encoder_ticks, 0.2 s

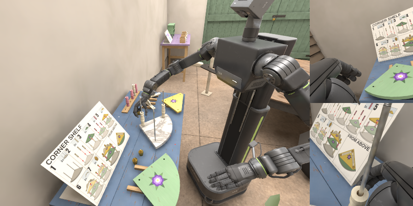R joints 43 42 -57 87 54 -40 48, 596 -157 121, 0 48 -88, 100 -1 0, 41, tips 12 12 104, 20 66 105, 5 66 105, -8 34 55, -18 33 49. L joints -32 43 28 118 72 -38 -2, 421 382 178, 35 -35 -87, -93 -7 -35, 81, tips 13 10 103, 18 -89 104, 3 -90 105, -11 -90 102, -24 -88 86. Torso joints 736. Base. Camera 728 619 729, -23 -80 -55, -95 30 -4
2534,2531,1400,3033,2658,1593,2589,41,12,12,104,20,66,105,5,66,105,-8,34,55,-18,33,49,1680,2535,2368,3386,2868,1615,2028,81,13,10,103,18,-89,104,3,-90,105,-11,-90,102,-24,-88,86,736,0,0,2048

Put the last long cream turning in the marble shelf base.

2552,2575,1417,3070,2698,1563,2581,42,12,12,104,20,66,105,5,66,105,-8,34,55,-18,33,50,1680,2535,2368,3386,2867,1615,2028,81,13,10,103,18,-89,104,3,-89,105,-11,-90,102,-24,-88,86,736,0,0,2048
